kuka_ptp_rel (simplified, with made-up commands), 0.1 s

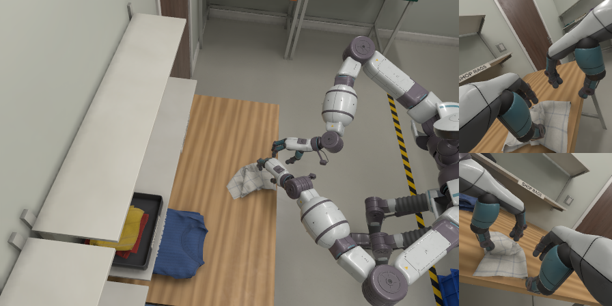R joints 147 36 -123 124 35 -78 118, 760 -83 876, 35 0 -93, 91 -23 35, 54, tips 21 21 153, 30 95 155, 6 95 155. L joints 122 46 -92 103 72 -30 22, 821 16 875, 18 -30 -94, -66 67 -34, 54, tips 22 -21 153, 30 -95 155, 6 -95 154. Torso joints 293. Base. Camera 999 883 2194, 1 -59 -81, -99 -10 7

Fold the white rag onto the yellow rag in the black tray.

R: PTP_REL {A1 -1.11, A2 1.21, A3 0.14, A4 0.79, A5 -3.18, A6 0.99, A7 -1.28}
R: GRIP(57.1)
R: SET_thumb({thumb_x 0.0, thumb_y -1.2, thumb_z 0.0})
R: SET_middle({middle_x 0.1, middle_y 1.0, middle_z 0.0})
L: PTP_REL {A1 -2.09, A2 0.89, A3 1.58, A4 2.42, A5 -7.75, A6 -1.52, A7 6.81}
L: GRIP(54.8)
L: SET_middle({middle_x 0.0, middle_y -1.1, middle_z 0.1})
SET_torso({t1 0.9})
